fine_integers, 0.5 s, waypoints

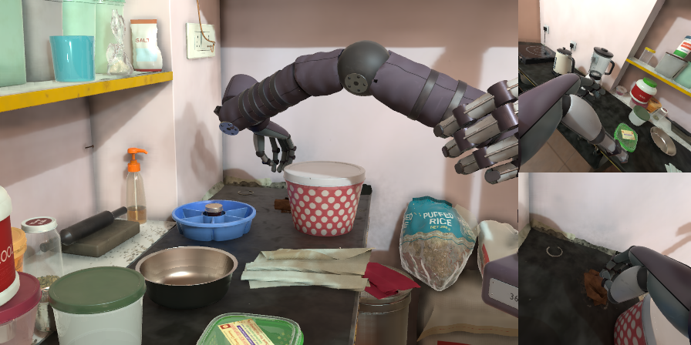R 218 -850 109, -8 -9 -99, -94 -33 11, 0, tips 21 67 121, 21 78 144, 4 80 141, -13 81 136, -28 83 121. L 565 49 365, 13 -83 -54, -99 -12 -4, 114, tips 15 24 137, 21 -109 141, 4 -109 141, -13 -110 136, -28 -111 118. Camera 995 347 439, -52 -82 -23, -85 53 0
21762,-84970,10923,24704,-17336,-253,0,2104,6668,12146,2091,7785,14361,382,7952,14054,-1257,8057,13574,-2789,8282,12094,56482,4853,36490,17236,-15536,9841,11420,1504,2438,13741,2106,-10926,14062,400,-10931,14050,-1255,-10999,13595,-2805,-11108,11814

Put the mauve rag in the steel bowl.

21764,-84943,10916,24705,-17333,-259,4184,1216,1625,13966,2125,7926,14104,389,7924,14092,-1255,8063,13569,-2794,8300,12094,56481,4845,36491,17226,-15535,9859,11420,1503,2438,13741,2106,-10926,14062,400,-10930,14050,-1255,-10998,13595,-2805,-11108,11815
